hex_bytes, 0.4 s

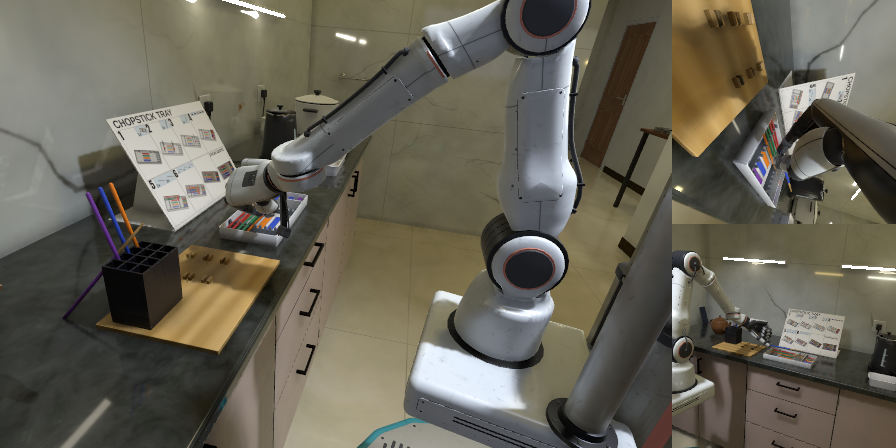R -148 375 853, 13 66 74, -98 0 18, 0, tips 21 55 176, 23 78 178, 9 64 89, -14 61 80, -31 59 72. Base. Camera 1309, 4 42 91, 100 -9 0

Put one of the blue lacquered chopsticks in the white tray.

9397F392A8018807DCFF8800800800800800800800800800800800800800800800800800800
